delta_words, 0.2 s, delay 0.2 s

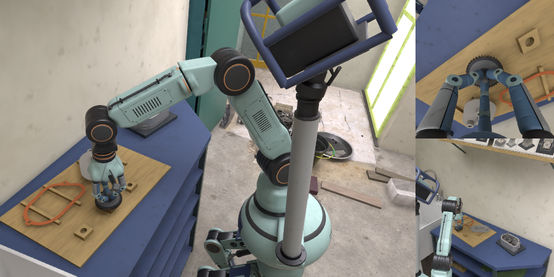R -220 680 609, -2 100 0, -100 -2 -4, 8, tips 0 -12 147, 11 6 147, -11 6 148. Base. Camera 1607, 7 59 81, 99 -11 0

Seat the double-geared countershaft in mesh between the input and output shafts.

R up 4 open 13t500526484i472484477m529483476 B500500500
